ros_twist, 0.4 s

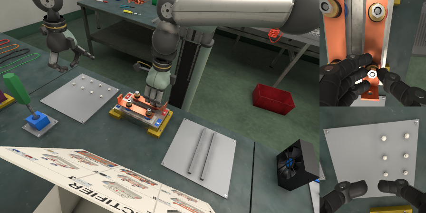R 554 -304 127, 1 0 -100, -100 1 -1, 13, tips 0 -16 129, 23 102 129, 0 14 130, -23 101 130. L 482 38 88, -1 -1 -100, -100 0 1, 13, tips 0 15 146, 23 -10 147, 0 -15 147, -23 -10 147. Base. Camera 903 200 517, -66 -23 -72, -44 89 12

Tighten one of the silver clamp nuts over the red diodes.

right_twist: {linear: {x: -0.001, y: -0.001, z: 0.000}, angular: {x: 0.00, y: 0.00, z: 0.00}}
right_gripper: {position: 0.013}
right_thumb: {thumb_x: 0.000, thumb_y: 0.000, thumb_z: 0.000}
right_index: {index_x: 0.000, index_y: 0.000, index_z: 0.000}
right_middle: {middle_x: 0.000, middle_y: 0.000, middle_z: 0.000}
right_ring: {ring_x: 0.000, ring_y: 0.000, ring_z: 0.000}
left_twist: {linear: {x: 0.000, y: 0.000, z: 0.000}, angular: {x: 0.00, y: 0.00, z: -0.02}}
left_gripper: {position: 0.000}
left_thumb: {thumb_x: 0.000, thumb_y: -0.015, thumb_z: -0.005}
left_index: {index_x: 0.000, index_y: 0.003, index_z: -0.002}
left_middle: {middle_x: 0.000, middle_y: 0.006, middle_z: -0.002}
left_ring: {ring_x: 0.000, ring_y: 0.003, ring_z: -0.002}
cmd_vel: {linear: {x: 0.000, y: 0.000}, angular: {z: 0.000}}
